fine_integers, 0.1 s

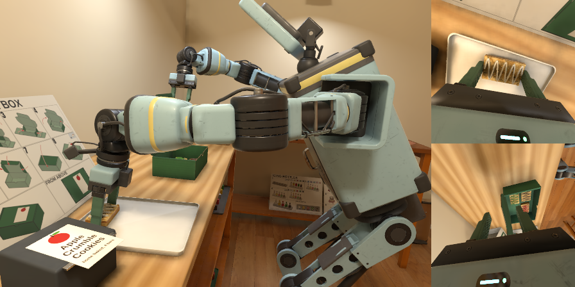R 610 -163 230, 4 33 -94, -100 3 -3, 54. L 613 443 20, 17 3 -99, 14 -99 0, 79. Base. Camera 287 994 326, 13 -97 -22, -99 -15 5
61017,-16274,23033,-20021,20471,3124,5437,61341,44278,1956,-31090,-2213,-2699,7950,0,0,0

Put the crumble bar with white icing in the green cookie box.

61002,-16283,23060,-20021,20469,3122,5437,61393,44195,5156,-31092,-2222,-2734,7660,-1,0,1
